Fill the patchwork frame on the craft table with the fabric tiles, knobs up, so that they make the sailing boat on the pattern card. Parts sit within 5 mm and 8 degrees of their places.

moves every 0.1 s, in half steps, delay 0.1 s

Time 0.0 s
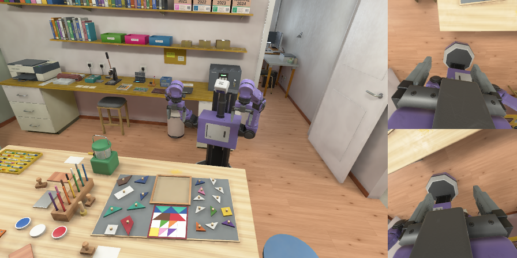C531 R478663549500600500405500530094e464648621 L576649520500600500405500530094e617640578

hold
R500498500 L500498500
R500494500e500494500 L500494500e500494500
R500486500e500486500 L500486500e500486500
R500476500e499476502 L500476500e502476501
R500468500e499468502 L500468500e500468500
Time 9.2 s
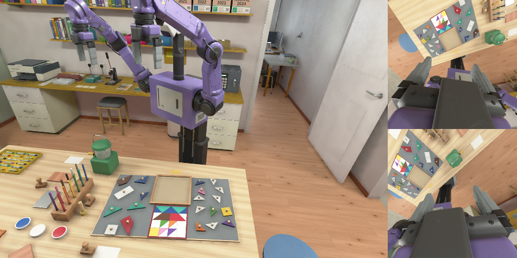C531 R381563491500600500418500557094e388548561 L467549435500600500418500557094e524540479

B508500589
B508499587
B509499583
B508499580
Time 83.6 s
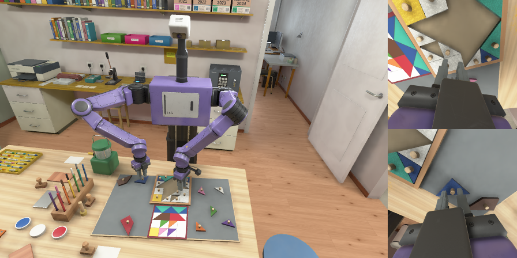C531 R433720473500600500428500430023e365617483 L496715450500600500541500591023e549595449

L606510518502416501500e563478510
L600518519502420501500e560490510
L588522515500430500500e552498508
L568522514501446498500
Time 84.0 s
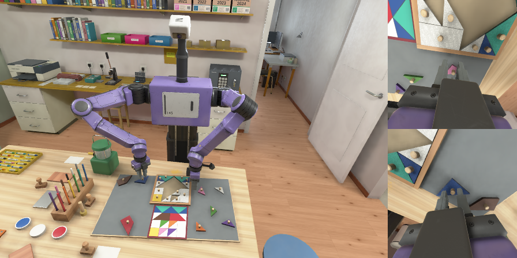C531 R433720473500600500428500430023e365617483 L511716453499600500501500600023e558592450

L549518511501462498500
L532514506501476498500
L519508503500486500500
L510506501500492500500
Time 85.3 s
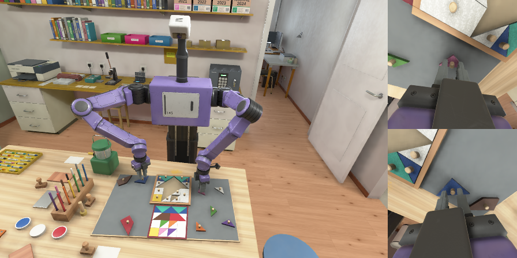C531 R433720473500600500428500430023e365617483 L520724455500600500476500597023e563597451

hold
hold
hold
L500500500500500500485
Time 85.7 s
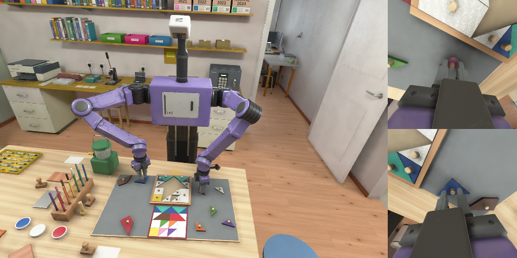C531 R433720473500600500428500430023e365617483 L520724455500600500476500597023e563597450

hold
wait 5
L500498500
L500494500
L500484500
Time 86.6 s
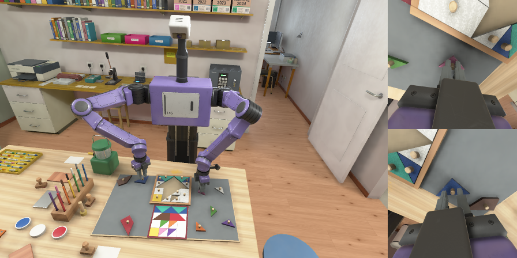C531 R433720473500600500428500430023e365617483 L520724455500600500476500597010e563597450

L500472500
L493462499500504500500
L484458497500510500500
L463462491500524500500e482474503
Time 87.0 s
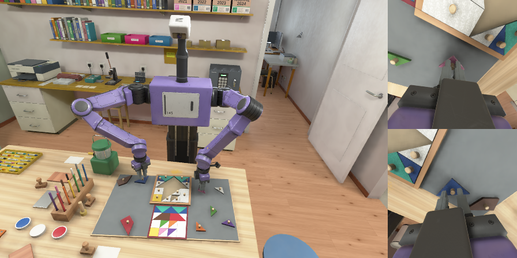C531 R433720473500600500428500430023e365617483 L519720455500600500477500597010e564594451

L442468484500536500500e467484498
L415478479500554500500e448500492
L395484472500568500500e435516489
L373492469500580500500e427532487
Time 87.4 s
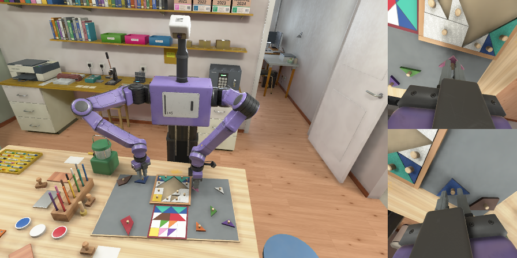C531 R433720473500600500428500430023e365617483 L509714452500600500499500600010e559590451

L363498465500586500500e424548487
L363504465500586500500e424556490
L373506469499580502500e432560493
L393508473499570502500e439558497
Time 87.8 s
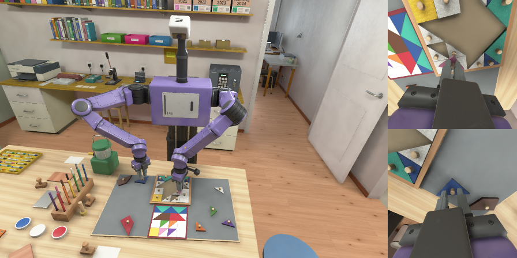C531 R433720473500600500428500430023e365617483 L485714446501600501551499586010e543600449

L413508478499558502500e452550500
L436508482499542502500
L455506487499528502500
L473504492499516502500
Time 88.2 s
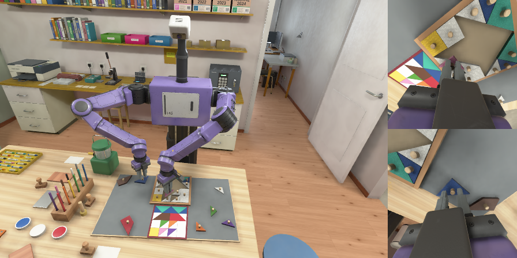C531 R433720473500600500428500430023e365617483 L472716443500600500573500569010e536607449

L486502495499510502500
hold
hold
L500500500
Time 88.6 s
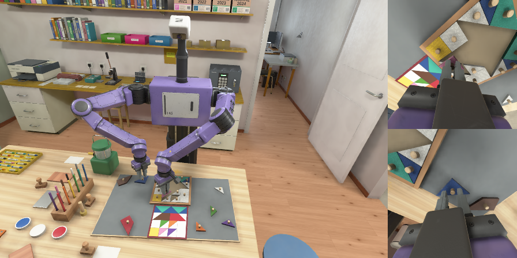C531 R433720473500600500428500430023e365617483 L470716442500600500576500565010e535608449

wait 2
R500504500 L502508501
R500510500 L500514503
R500516500 L500522503
R500520500 L500524500
R499518502 L500524500
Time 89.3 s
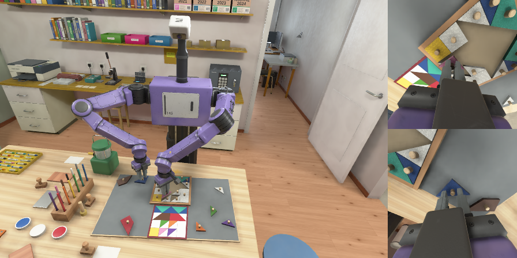C531 R433722473500600500428500430023e366618482 L470718442500600500576500565010e534610449

R500514500 L501520498
R500510500 L500516497
R500506500 L497512495
L495508493
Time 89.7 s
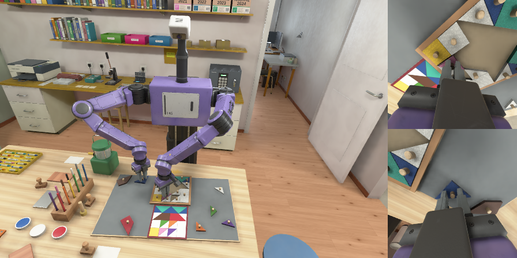C531 R433724473500600500428500430023e366619481 L470722442500600500576500565010e534612449

L497506495
hold
L498502499
hold
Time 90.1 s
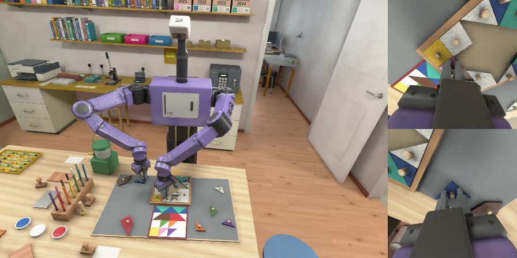C531 R433724473500600500428500430023e366619481 L469723441500600500576500565010e533613450

hold
R500500500500500500485 L500500500500500500513
hold
hold
hold
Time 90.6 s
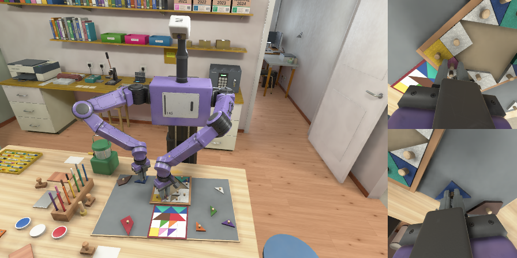C531 R433724473500600500428500430010e366619481 L469723441500600500576500565023e533613450

hold
R500500500500500500497
hold
R500498500 L500498500
R500494500 L500496500
R500484500 L500486500
R502472501 L502476501
R506462500500496500500 L507468501500496500500e512478495
R510458501500486500500e498486506 L516464503500490500500e521472497
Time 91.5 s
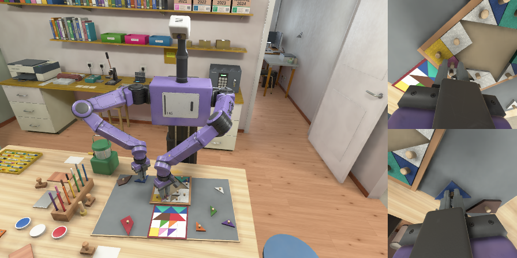C531 R433721473500600500428500430010e365617482 L469720441500600500576500565023e534610449

R520460499500470500500 L533466508500480500500e531464495
R530468499500452500500 L550472512500468500500e538456496
R544476498500432500500 L575480518501454498500e548452497
R558486500500414500500 L596488520501440498500e557450499
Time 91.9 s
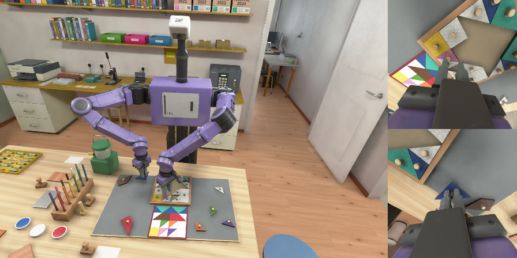C531 R435716473500600500439500421010e366615481 L474715442500600500569501572023e538606449

R569492500500398500500e566498427 L614494525501430498500
R575496499500386500500e573498426 L625498527500422500500
R577498500500380500500e582498428 L631498529502420501500
R577500500500378500500e585498433 L632498531502418501500
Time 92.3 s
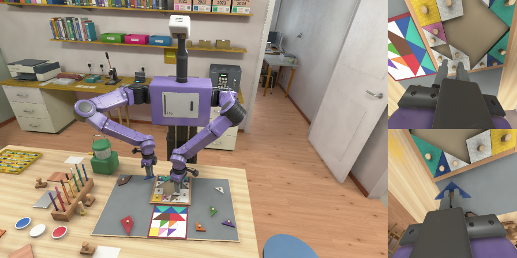C531 R447714473500600500497500400010e379613467 L494714446500600499532501595023e551595449

R578500499500378500500e588496439 L630500531503418500500
R578500499500380500500e589500447 L630500531501418498500
R578500499500380500500e588500454 L630504531501418498500
R577502500500380500500e584504462 L630506531501418498500
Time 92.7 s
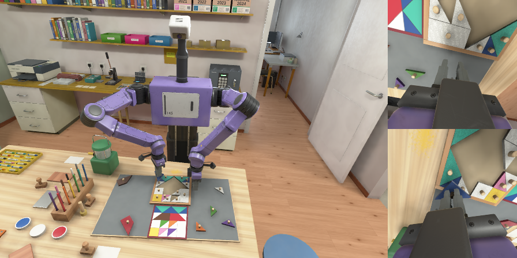C531 R460714472499600500562501422010e394613457 L516714451500600500486500599023e564588453

R572504499500386500500e577506469 L624512528501422498500
R568506501501394498500 L612518526501430498500
R557508502501412498500 L595522522500440500500
R547508501501426498500 L576524519500452500500
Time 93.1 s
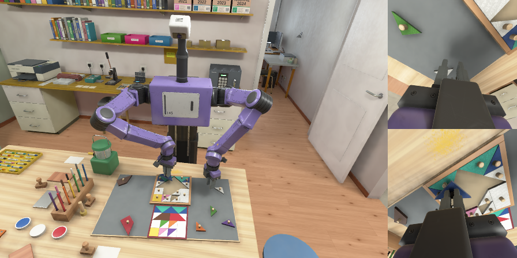C531 R472715472499600500597501476010e406614453 L536716455500600500445500583023e579588458

R533506499498446499500e533506492 L556520515500464500500
R523506498498462499500e517510496 L540516511501476498500
R513504501498478499500e510506498 L524510505500484497500
R506502500500488500500e506506500 L514506502
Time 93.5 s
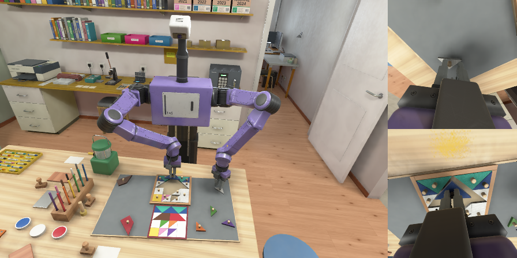C531 R478716472500600500600500507010e411615452 L545719458499600500429499570023e586591461

hold
hold
hold
R500500500
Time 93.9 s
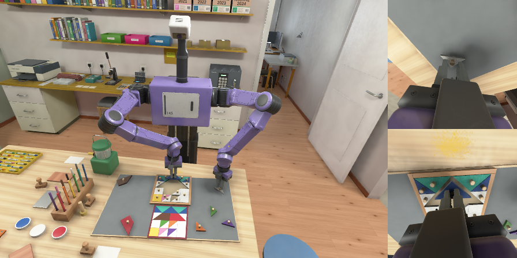C531 R479716472499600500599501510010e411616452 L547720458501600500427500568023e587591462

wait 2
R500508500 L498506499
R500514500500498500500 L498510499
R500522500 L497516500
R500524500 L499518502
R499524502 L500518500
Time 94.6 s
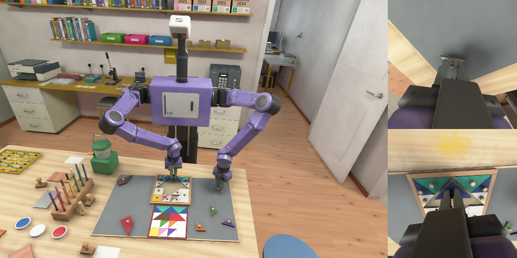C531 R479718472499600500599501511010e412617452 L546722458501600500427500568023e586593461

R500520500 L502516501
R500516503 L500510500
R500512503 L500506500
R500508503
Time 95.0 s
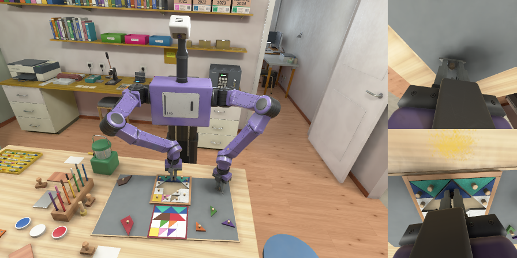C531 R479722473499600500599501511010e413619452 L546724458501600500427500569023e586595460

R499506502
hold
hold
R500502500
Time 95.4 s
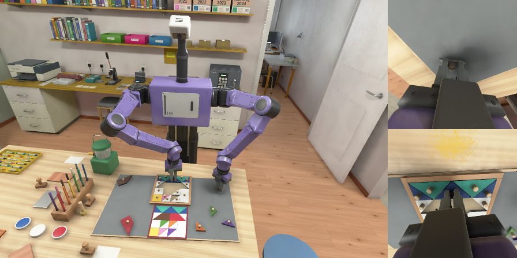C531 R478723473500600500599500511010e413620452 L546724458500600500427500568023e586595460

hold
hold
R500502500500500500513 L500500500500500500485
hold
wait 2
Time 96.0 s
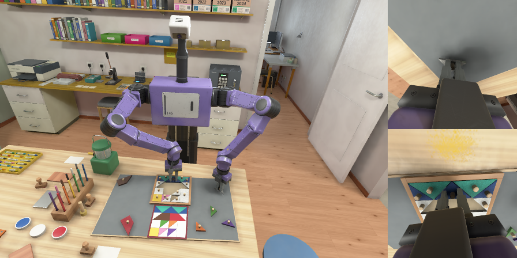C531 R479723473500600500599500511023e413620452 L546724458500600500427500568010e586595460

hold
L499500502500500500497
hold
R500498500 L500498500
R500494500 L500494500
R500484500 L500484500
R497476500 L499474502
R492468501e486480501 L492462501500504500500
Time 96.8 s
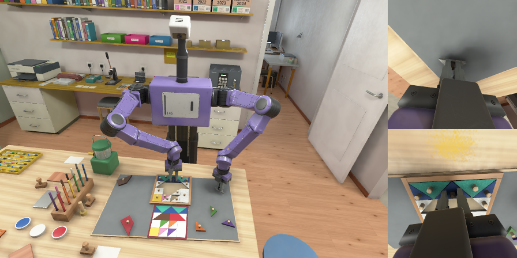C531 R479722473500600500599500511023e413618452 L546723458500600500427500568010e586593461

R480464501e473476503 L481458497500512500500
R459466499500498500500e448470508 L457460494500528500500
R433472497500496500500e430470516 L431466490500544500500
R399480494500494500500e399468531 L399476488500566500500
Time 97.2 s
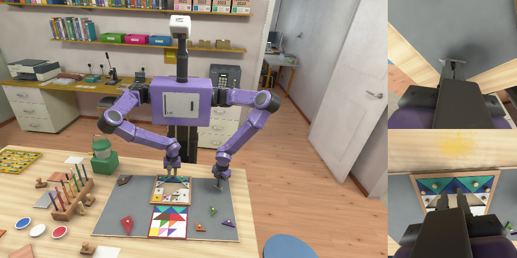C531 R475716473500600500599500512023e406614453 L542716457500600500434500575010e581587460

R372488495500494500500e377466547 L373484485500582500500
R348494495500492500500 L350492483500598500500
R335498494500492500500e349464597 L337496483500606500500e373518463
R328502496502490501500e348468622 L329498483502612501500e383534470
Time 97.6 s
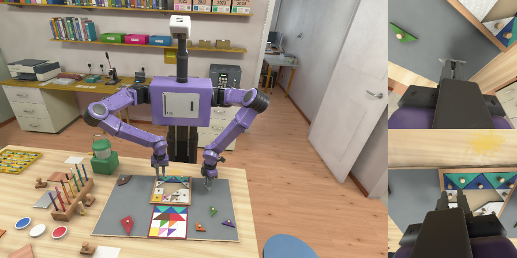C531 R453714471500600500599500515023e384608463 L522714455501600500475500597010e561587453

R328506496502492501500e357476643 L327500482502612501500e395546477
R338512497502492501500e378486651 L337504483500606503500e405552484
R352518496500492500500 L350506483500598503500e416554490
R375522497 L374508486499582502500e432558493
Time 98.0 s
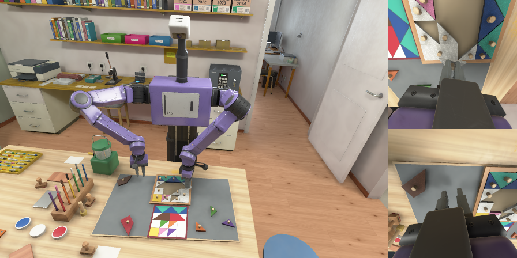C531 R425715471500600500598500520023e362605488 L494714452500600501537499593010e544595449

R396524497500494503500 L397508487499568502500
R423520500500496503500 L427506489499550502500
R446516498500496503500 L451506492499536502500
R467510498 L471504493499522502500
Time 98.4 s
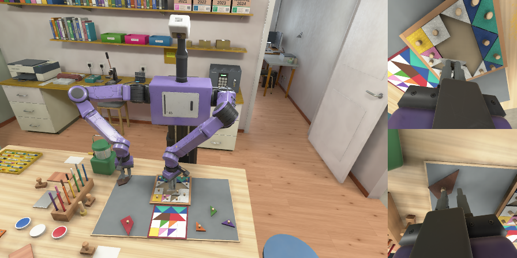C531 R410718470500600500597500523023e356606501 L478715450500600501567499574010e537601449

R482506500 L484502497
R492504501
hold
hold
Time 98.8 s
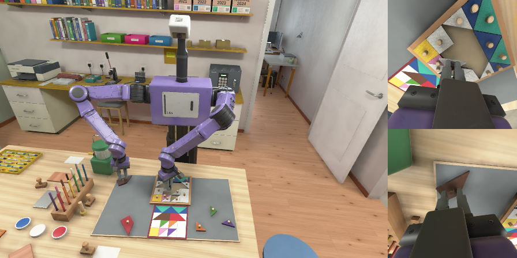C531 R406720470500600500597500524023e355608505 L474716450500600500574500567010e535603449

hold
L501508498500506500500
L501516498500510500500
L501524498
